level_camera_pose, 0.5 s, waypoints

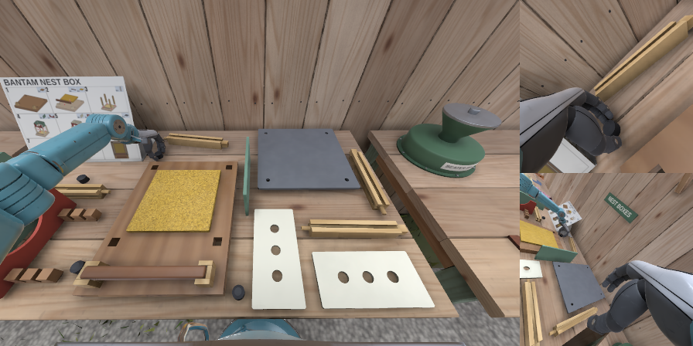R 399 122 201, -13 97 21, -55 -25 80, 59, tips 15 10 124, 23 84 125, 7 84 125. L -409 475 533, 0 100 0, -2 0 -100, 35, tips 15 -22 124, 24 -71 125, 7 -72 125. Base. Head 0 48. Camera 494, 0 74 67, 100 0 0
R600531300487597521445475580059t500500500i500500500m500500500 L398619383500600500498500400035t500500500i500500500m500500500 B500500500 E500500

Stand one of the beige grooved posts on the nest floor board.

L398616383500600500498500400042t500503500i500496500m500496500
